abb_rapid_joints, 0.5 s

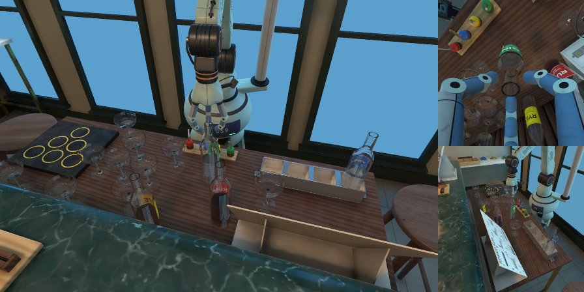R joints 19 1 116 3 55 -10, 356 -123 248, 0 -1 -100, 98 -18 1, 41, tips 0 -29 146, 25 14 146, -24 14 146. Torso joints 273. Base. Camera 1004 -227 714, -75 16 -64, 21 98 -1
MoveAbsJ [19.1,0.9,115.9,2.7,55.2,-9.9], vmax, fine, tool0;
g_MoveTo 41.4;
Set_thumb [0.0,-28.9,146.0];
Set_index [25.3,14.1,146.3];
Set_middle [-24.3,14.4,146.2];
Set_torso [273.5];
Set_base [0.0,0.0,0.0];

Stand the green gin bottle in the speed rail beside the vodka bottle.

MoveAbsJ [19.0,2.0,117.4,2.8,52.6,-10.0], vmax, fine, tool0;
g_MoveTo 37.8;
Set_thumb [0.0,-25.8,146.7];
Set_index [24.6,14.3,147.0];
Set_middle [-24.7,13.9,147.0];
